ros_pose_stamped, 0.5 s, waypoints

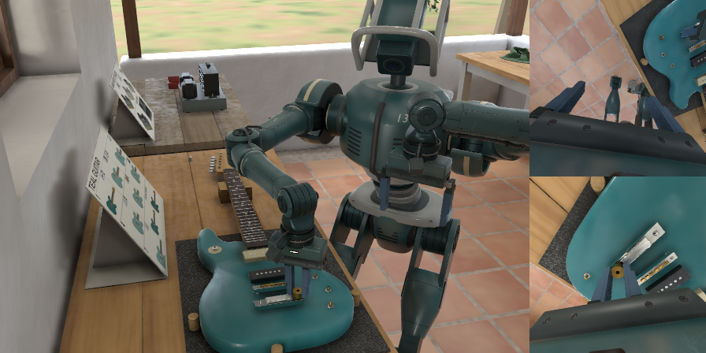R 529 1 80, -1 1 -100, 21 -98 -1, 20. L 378 176 245, 0 0 -100, 0 -100 0, 110. Base. Camera 1293 435 745, -75 -51 -42, -55 83 -2
right_pose: {position: {x: 0.5287, y: 0.0006, z: 0.0804}, orientation: {x: -0.994, y: -0.107, z: 0.002, w: 0.007}}
right_gripper: {position: 0.0203}
left_pose: {position: {x: 0.3777, y: 0.1761, z: 0.2452}, orientation: {x: 1.000, y: 0.001, z: 0.000, w: 0.000}}
left_gripper: {position: 0.1100}
base: {forward: 0.0000, left: 0.0000, turn_left: 0.000}

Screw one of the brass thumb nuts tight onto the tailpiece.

right_pose: {position: {x: 0.5297, y: -0.0003, z: 0.0804}, orientation: {x: -0.912, y: 0.411, z: 0.004, w: 0.002}}
right_gripper: {position: 0.0003}
